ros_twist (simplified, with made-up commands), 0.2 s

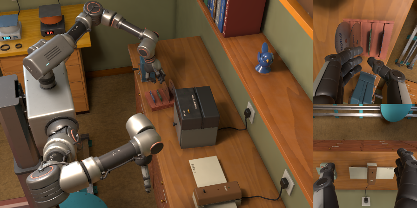R 320 -457 402, 0 0 -100, 0 100 0, 126, tips 0 -75 145, 23 74 147, 0 74 147, -23 74 147. L 603 307 152, 24 0 -97, -97 -2 -24, 10, tips 0 15 145, 23 -13 147, 0 -13 147, -23 -13 147. Base. Camera 121 -1319 1582, 20 69 -69, 96 -29 0

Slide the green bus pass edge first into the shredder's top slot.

right_twist: {linear: {x: 0.000, y: 0.000, z: 0.000}, angular: {x: 0.00, y: 0.00, z: 0.00}}
right_gripper: {position: 0.126}
right_thumb: {thumb_x: 0.000, thumb_y: 0.000, thumb_z: 0.000}
right_index: {index_x: 0.000, index_y: 0.000, index_z: 0.000}
right_middle: {middle_x: 0.000, middle_y: 0.000, middle_z: 0.000}
right_ring: {ring_x: 0.000, ring_y: 0.000, ring_z: 0.000}
left_twist: {linear: {x: 0.015, y: -0.049, z: -0.144}, angular: {x: 0.00, y: 0.00, z: 0.07}}
left_gripper: {position: 0.010}
left_thumb: {thumb_x: 0.000, thumb_y: 0.000, thumb_z: 0.000}
left_index: {index_x: 0.000, index_y: 0.000, index_z: 0.000}
left_middle: {middle_x: 0.000, middle_y: 0.000, middle_z: 0.000}
left_ring: {ring_x: 0.000, ring_y: 0.000, ring_z: 0.000}
cmd_vel: {linear: {x: 0.000, y: 0.000}, angular: {z: 0.00}}
